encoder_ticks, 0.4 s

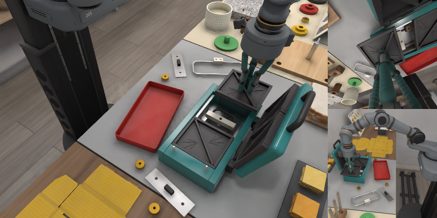R joints 21 -36 56 65 -19 69 -20, 664 68 122, -1 0 -100, 26 -96 -1, 13. Torso joints 803. Base. Camera 748 -508 647, -35 54 -77, 84 55 1
2285,1642,2688,2792,1837,2834,1825,13,803,0,0,2048

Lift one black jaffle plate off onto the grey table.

2116,1757,2794,2593,1799,2942,1842,8,803,0,0,2048
